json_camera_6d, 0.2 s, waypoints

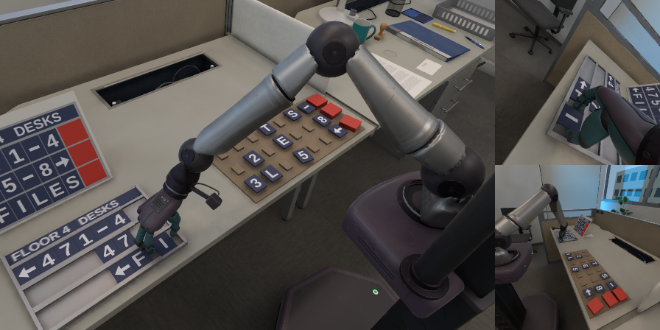R -206 179 874, -10 69 72, -74 43 -52, 48, tips 15 15 124, 24 78 125, 7 78 125, -10 43 56, -22 42 51. Base. Camera 794, 10 -69 -72
{"arm": {"position": [-0.206, 0.179, 0.874], "rotation": [0.664, 0.582, -0.469, -0.741, 0.429, -0.517], "gripper": 0.048, "thumb": [0.015, 0.015, 0.124], "index": [0.024, 0.078, 0.125], "middle": [0.007, 0.078, 0.125], "ring": [-0.010, 0.043, 0.056], "little": [-0.022, 0.042, 0.051]}, "base": [0.000, 0.000, 0.000]}

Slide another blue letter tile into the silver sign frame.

{"arm": {"position": [-0.211, 0.187, 0.865], "rotation": [0.677, 0.577, -0.457, -0.721, 0.396, -0.569], "gripper": 0.048, "thumb": [0.015, 0.015, 0.124], "index": [0.024, 0.078, 0.125], "middle": [0.007, 0.078, 0.125], "ring": [-0.010, 0.042, 0.056], "little": [-0.021, 0.042, 0.051]}, "base": [0.000, 0.000, 0.000]}
